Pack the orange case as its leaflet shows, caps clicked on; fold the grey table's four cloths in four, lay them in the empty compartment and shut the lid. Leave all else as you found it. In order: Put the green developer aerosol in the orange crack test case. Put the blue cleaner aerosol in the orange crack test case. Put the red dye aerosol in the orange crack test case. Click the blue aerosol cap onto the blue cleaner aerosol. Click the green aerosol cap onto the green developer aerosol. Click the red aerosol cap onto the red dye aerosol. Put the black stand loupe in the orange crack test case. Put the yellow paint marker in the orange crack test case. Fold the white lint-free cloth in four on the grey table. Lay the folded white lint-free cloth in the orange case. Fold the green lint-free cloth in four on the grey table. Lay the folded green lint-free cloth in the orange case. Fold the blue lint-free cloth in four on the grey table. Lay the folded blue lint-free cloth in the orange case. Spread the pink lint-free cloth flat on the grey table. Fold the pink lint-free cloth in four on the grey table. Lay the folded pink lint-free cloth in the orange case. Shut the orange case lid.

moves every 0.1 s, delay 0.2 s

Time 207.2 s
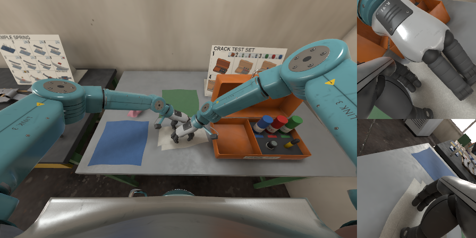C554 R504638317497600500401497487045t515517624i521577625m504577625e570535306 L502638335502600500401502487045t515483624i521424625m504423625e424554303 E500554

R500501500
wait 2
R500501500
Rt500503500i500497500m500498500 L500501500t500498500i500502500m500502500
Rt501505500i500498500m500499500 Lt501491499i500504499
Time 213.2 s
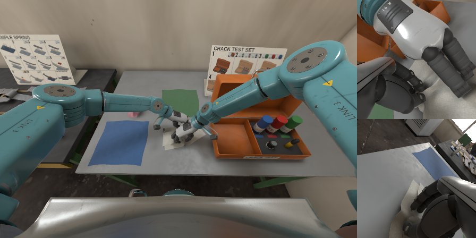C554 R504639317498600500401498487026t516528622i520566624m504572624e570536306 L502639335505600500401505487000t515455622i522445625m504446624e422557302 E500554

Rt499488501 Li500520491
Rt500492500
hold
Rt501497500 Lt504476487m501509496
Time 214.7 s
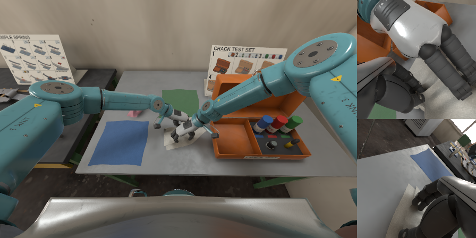C554 R505635317497600500401497487050t516513624i522579626m504579626e571533306 L502636335505600500401505486000t515455622i521445625m504446624e422555302 E500554

R507496501500497500500 L505495501500499501500e506490503
R507496502500497500500 L504495501
R507496501 L504496500500499500500
R506497501500498500500 L504496500500499500500
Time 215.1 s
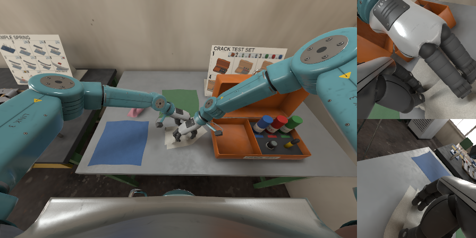C554 R507633317497600500402497483050t516514624i522579626m504579626e573531306 L504634336504600500401504485000t515455622i521445625m504446624e424551304 E500554

R504497501 L503497501
R503498501 L501498501
hold
hold
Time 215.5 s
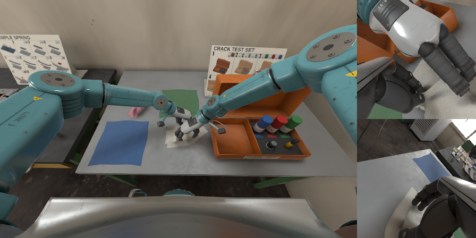C554 R510632318497600500402497480050t516514624i522579626m504579626e574529305 L505633336504600500401504484000t515455622i521445625m504446624e425550304 E500554

R500500500500499500500
R500501502500498500500e501503500 L500500500500499500500
R500502503500497500500e501505500 L500500500499499500500
R502503504500495500500e499507501 L500500500498498500500
R503503506500493500500e498508501 L500501500497498500500
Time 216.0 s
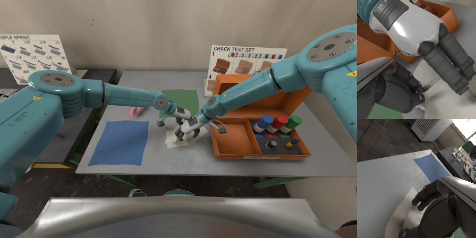C554 R510632318497600500402497479050t516514624i522579626m504579626e575530305 L505632336504600500401504484000t515455622i521445625m504446624e425549304 E500554

R502504506500492500500e498510501 L500501500497498499500
R502505507500492500500e497511501 L500500501497498499500
R502506505500493500500e498512501 L499500501497497499500
R501506503500496500500e500510500 L500500501497497499500
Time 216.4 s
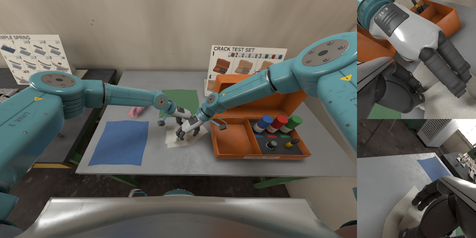C554 R511633320497600500405497470050t516514624i522579626m504579626e574533306 L506633336504600497402504481000t515455622i521445625m504446624e426550304 E500554

R501506502500498500500e500509500 L500500501497498499500
R500507501e500509500 L499500501497498499500
R500506501e501510500 L499501500497498500500
R500506501e502508499 L499500501497497500500
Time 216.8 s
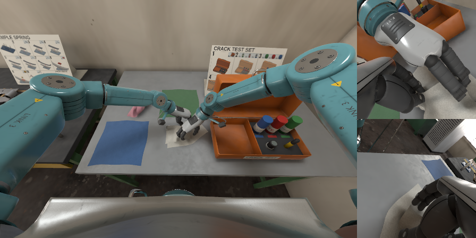C554 R511636322497600499407497463050t516514624i522579626m504579626e574537306 L506632336506600493403504477000t515455622i521445625m504446624e425551304 E500554

R500504500e502506499 L500500501497497499500
R500504500e502506499 L500500501497498499500
R500504500e502506499 L499500500497498499500t504475487
R500503500e502505499 L500500500498498499500
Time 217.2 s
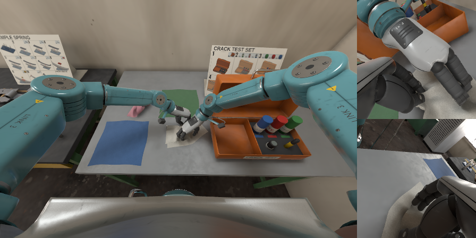C554 R511638322497600499407497463050t516514624i522579626m504579626e574540305 L505633336507599488404504473000t515455622i521445625m504446624e425552304 E500554

R500502500e503505499 L500501501498498500500
R500503500t499500500e502506499
Rt499501500e502503499 L500500500499499500500
hold
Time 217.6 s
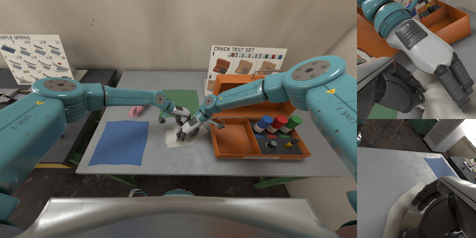C554 R511639322497600500407497463050t516514624i522579626m504579626e576542305 L505633336508599485404503471000t515455622i521445625m504446625e425553303 E500554

hold
hold
Rt498501500m501501500
Rt499503500i500498500m500498500
Rt500509499i499494499m500497499
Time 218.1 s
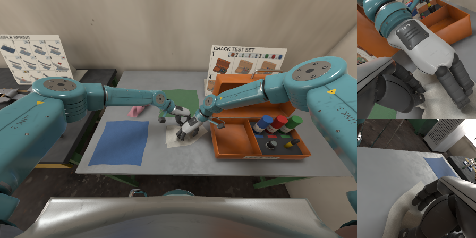C554 R511639322498600500407498463050t515514624i522579626m504579625e576542305 L505633336508598485405503470000t515455622i521445625m504446625e425553304 E500554

Rt501518497i499488498m500493498
Rt502523495i499485497m500492498
Rt501517497m500492499
Rt500507499i500494499
Rt499499502i500499501e503504499
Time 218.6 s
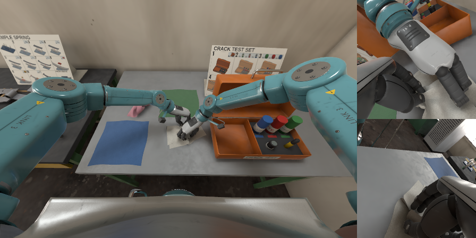C554 R511639322497600500407497463020t516533621i520565623m504571624e576543305 L505633336508598485405503470000t515455622i521445625m504446625e425553303 E500554

Rt499494502i500503501m500500501
Rt499491503i501505502
Rt499489503i501506502m500501502
R500501500499500501500t499494502i500502501m500499501
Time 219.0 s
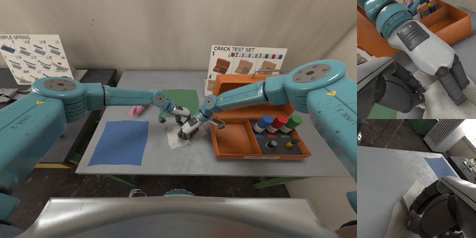C554 R511639322497600500407497463016t516534622i520563624m504568624e577544305 L505633336508598485405503470000t515455622i521445625m504446625e425553303 E500554

Rt500501500m500500501
Rt501509498i500494499m500497499
R500502499500500501500t502519495i500488497m500494498
R500502499t503527489i499482493m500491496
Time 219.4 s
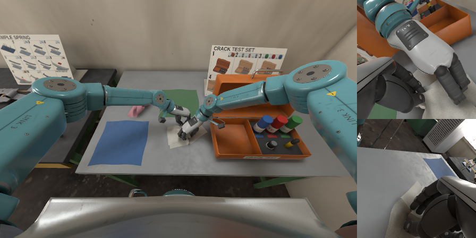C554 R511639322496600499407496463022t515531623i521567625m504568625e577544305 L505633336508598485405503470000t515455622i521445625m504446625e425553303 E500554

Rt503523490i499484494m500491497
R501501500499500501500t502517492
Ri500486495
R501501501t502518492i500485495m501494499
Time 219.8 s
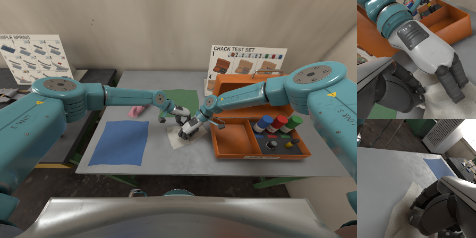C554 R511639322495600499407495463000t517545620i520559623m504561623e577545304 L505633336508598485405503470000t515455622i521445625m504446625e425553304 E500554

Ri500484494m501493498
Rt502519491i499483494
Rt502520490i499482493m500492497
hold
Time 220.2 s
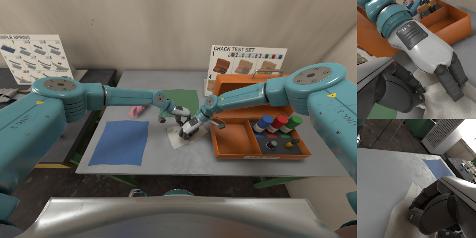C554 R511639322494600498407494463000t517545621i522559624m504560624e578545304 L505633336508598485405503470000t515455622i521445625m504446625e425553303 E500554

hold
R500501500t501521490m500492497
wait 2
Rt501522489i496481492
Rm501492496
R500499500 L500499501501499500500
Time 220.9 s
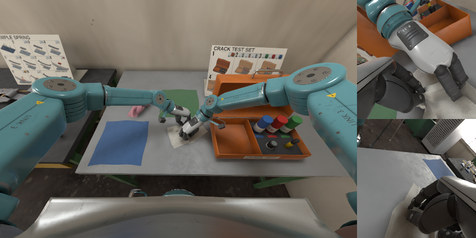C554 R511639322495600498407494463000t518545621i523559625m504559624e578545304 L505633336508598485405503470000t515455622i521445625m504446625e425553303 E500554

R500497500i501480492m501492497 L500497501501497500500
R500493499 L499495500502496501500
R499490499 L499492500503497501500
R499487498 L499490499
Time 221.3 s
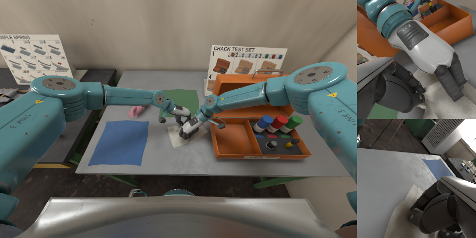C554 R511638322495600498407494463000t516545621i518560625m504558624e578545304 L505632336508599486405503468000t515455622i521445625m504446625e425552304 E500554

R499486498i500479491m500492496 L499488499501502500500
R499485498500501500500 L499488498501504500500
R498485498500502499500t502523488 L499488498501505500500
R496485498500504499500 L499488498501505501500
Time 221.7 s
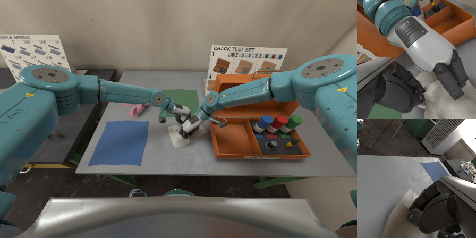C554 R511633321495600498407494463000t518545621i521559625m504558624e579540304 L505628336508599489406504467000t515455622i521445625m504446625e424546304 E500554

R495485497500505500500t502522489i495481492 L499488499501505501500
R496486497500505500500 L499488498501505500500
R496486497500506499500 L499488498501505500500
R495486496500506499500i497480491m501493497 L499488498500505500500e498492500
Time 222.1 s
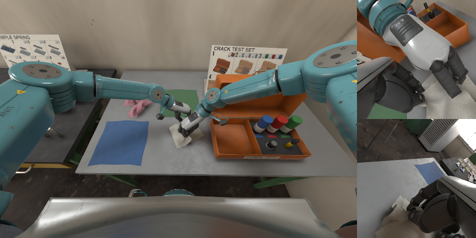C554 R510627320495600499405495468000t516547621i524557625m504556623e580534304 L504623335506599490404503474000t515455622i521445625m505446625e422544304 E500554

R495485496500506500500 L499488498500505500500e498492500
R496486497500505500500 L499488498500504500500
R496486497500505500500t503521489m501492497 L499488499500504500500
R496486497500505500500i493483492 L499488499500504500500
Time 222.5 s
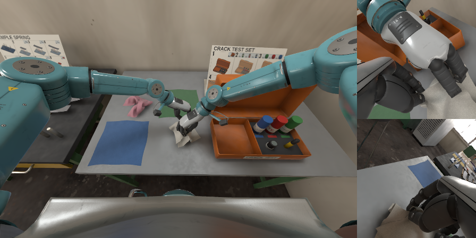C554 R508621319496600499403496477000t516547621i526556625m504556624e580527304 L504618334506599490402504481000t515455622i521445625m505446625e421542304 E500554

R496485497500505500500 L499488498500504500500
R496485497500505500500t503522489m500491496 L499488498500504500500
R496485497500505500500i494482492 L500488499500504500500
R496486497500505500500 L500488499500504500500
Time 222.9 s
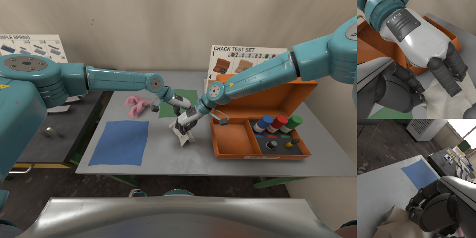C554 R506615318496600500401496484000t516548621i526556625m504557624e580520303 L503613334505599490401504486000t515455622i521445625m504446625e419540304 E500554

R496486497500505500500 L499488498500504500500
R496486497500504500500m501490495 L499489498500504500500
R497486498500504500500t504522488 L499489499500504500500
R497488498500504500500 L499491499500503500500
